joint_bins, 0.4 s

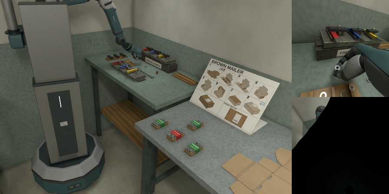R joints 85 69 91 -25 41, 145 -638 892, 42 -22 -88, -46 -89 1, 5, tips 15 31 124, 16 58 125, 6 44 68. Torso joints 820. Base. Camera -1495 8 1536, 79 -36 -50, -39 -92 4

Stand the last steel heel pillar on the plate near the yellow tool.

110 100 171 113 129 0 128 128 128 128 128 128 128 128 125 128 128 128 128
